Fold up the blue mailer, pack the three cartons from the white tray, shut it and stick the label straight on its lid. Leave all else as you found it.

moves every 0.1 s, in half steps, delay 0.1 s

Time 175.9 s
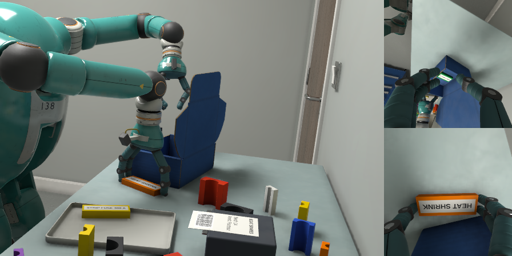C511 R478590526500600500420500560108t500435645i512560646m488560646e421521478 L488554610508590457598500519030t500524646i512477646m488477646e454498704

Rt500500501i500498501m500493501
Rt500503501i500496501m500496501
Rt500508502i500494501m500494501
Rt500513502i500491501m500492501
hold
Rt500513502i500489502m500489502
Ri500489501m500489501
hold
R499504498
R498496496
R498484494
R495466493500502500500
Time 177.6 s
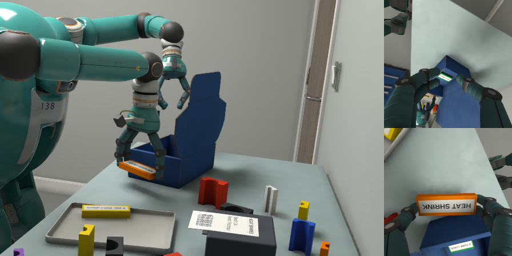C511 R475576523500600500426500567104t500437645i512558646m488557646e417513474 L488554610508590457598500519030t500524646i512477646m488477646e454498704

R489460511501532502500
R496466517501536502500
R505476526498538501500
R513486531498536501500
R522494536500534500500
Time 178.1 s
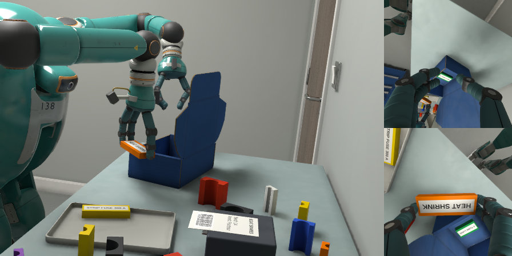C511 R474567528500600500451500587104t500437645i512558646m488557646e420510477 L488554610508590457598500519030t500524646i512477646m488477646e454498704

R525500539500534500500e531496532
R526500541500536500500e533496536
R529500542500536500500e533498536
R529502542500536500500
R529500542500536500500
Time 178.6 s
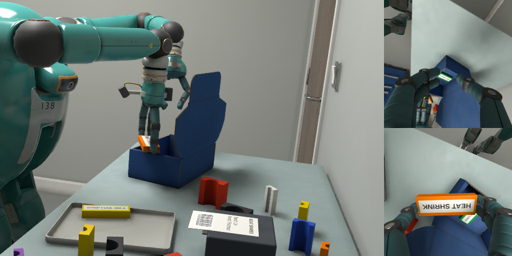C511 R481566538500600500482500598104t500437645i512558646m488557646e429510487 L488554610508590457598500519030t500524646i512477646m488477646e454498704

R528498540502536499500
R527500543502536499500
R530502544499536498500
R530506546499536498500
R532510549500536500500
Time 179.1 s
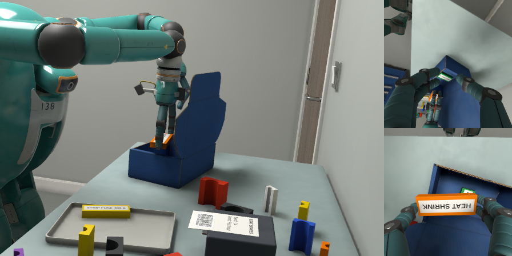C511 R489567550500600500516500599104t500437645i512558646m488557646e437511498 L488554610508590457598500519030t500524646i512477646m488477646e454498704

R532512549500534500500
R527522543500528500500
R520536533500522500500
R511550517500512500500
R505558507501504497500
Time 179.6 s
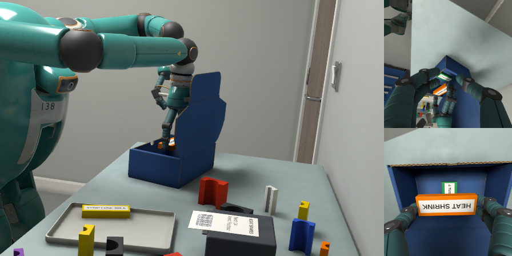C511 R495572561499600500540500592104t500437645i512558646m488557646e441513509 L488554610508590457598500519030t500524646i512477646m488477646e454498704

R501554502e499522503
R500542500500500500500
R500528500
R500524500t500510501i500492501m500492501
R500512500t500504501i500497501m500497501
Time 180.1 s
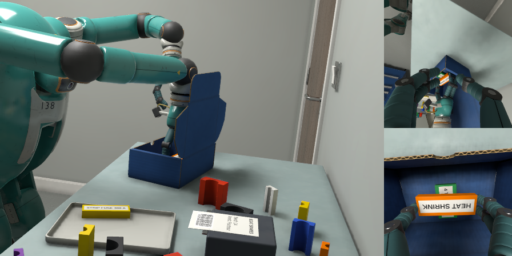C511 R496585562500600500542500591104t500437645i512558646m488557646e441520511 L488554610508590457598500519030t500524646i512477646m488477646e454498704

Rt500499500i500501500m500501500
Rt500498500i500502500m500502500
R500500500t500497500i500503500m500503500
Rt500496500i500504500m500504500
Rt500492500i500510500m500511500
Rt500495500m500509500
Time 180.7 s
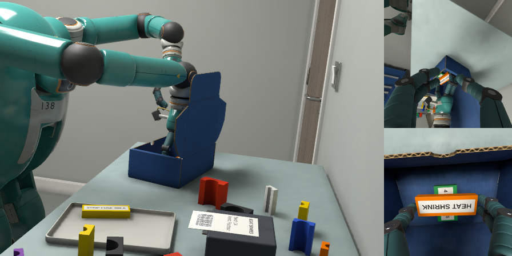C511 R496586562500600500542500591117t500430645i512564646m488564646e441520511 L488554610508590457598500519030t500524646i512477646m488477646e454498704

Rt500498500
hold
R499498498t500501500
hold
hold
hold
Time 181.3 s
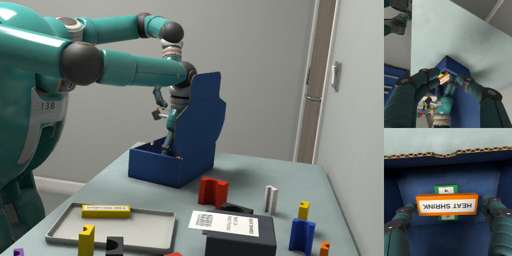C511 R496585561500600500542500591125t500428645i512571646m488570646e441520510 L488554610508590457598500519030t500524646i512477646m488477646e454498704

R500464500t500508500i500492500m500492500
R499430498t500513500i500487500m500487500
R495420489i500487500m500487500
R489434474t500508500i500488500m500488500
R479450446t500505500i500487500m500487500
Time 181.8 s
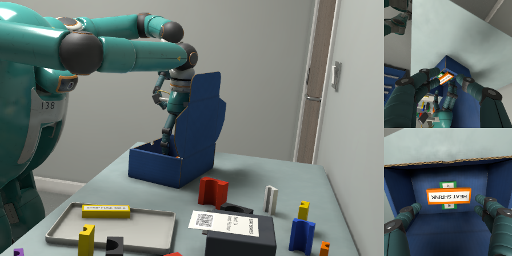C511 R495571559500600500542500591098t500441645i512557646m488556646e440513507 L488554610508590457598500519030t500524646i512477646m488477646e454498704

R471466421500498500500t500505500i500487500m500487500
R467482407500490500500t500506500i500487500m500487500e459484418
R464490405500484500500t500507500i500487500m500488500e454486422
R464496405501480502500t500509500i500488500m500488500
R464496405501476502500t500509500i500489500m500489500
